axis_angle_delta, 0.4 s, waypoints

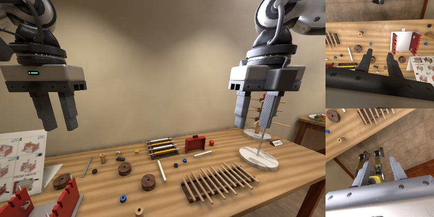R 361 -216 1269, 0 0 -100, 0 -100 0, 48. L 361 215 1269, 0 0 -100, 0 100 0, 36. Base. Head -2 15. Camera 134 -3 1366, 96 -3 -26, -3 -100 0

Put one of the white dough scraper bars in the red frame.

right position: -0.1 0.0 0.0
left position: 0.0 0.0 0.0
base: 10.2 -0.1 -0.5
